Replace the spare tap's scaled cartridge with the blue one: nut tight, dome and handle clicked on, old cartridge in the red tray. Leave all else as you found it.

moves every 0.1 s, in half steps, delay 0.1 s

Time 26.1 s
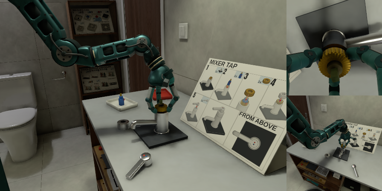C518 R514575436500600500404500526041t500471652i526515652m476514652e432521436

R502500498502504500500t500499500i501500500m499500500
R502500498500558500500t500498500i501501500m499500500
R502502500500594500500t500498500i502501500m499500500
R502500502500608500500t500497500i502501500m499500500
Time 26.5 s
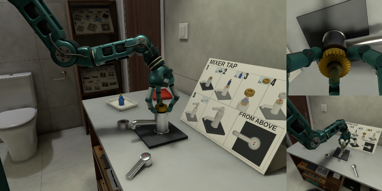C518 R514575436500600501417500556046t500469652i528516652m474515652e434519438

R500500502500612502500t500497500i503502500m498501499
R500500500498612502500
R500500498498610502500t500504500i496498500m502499500
R500498500498610500500i496498500
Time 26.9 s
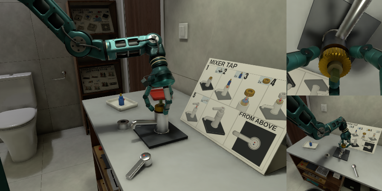C518 R514575436500600501496499600047t500468652i529517652m473515652e447510442

R500498500498594500500i496498500
R500498500500554502500t500502499i497498499m502499499
R498500500500502502500t500505498i492495497m506496498
R498500502500444502500t500508498i490494497m508495497
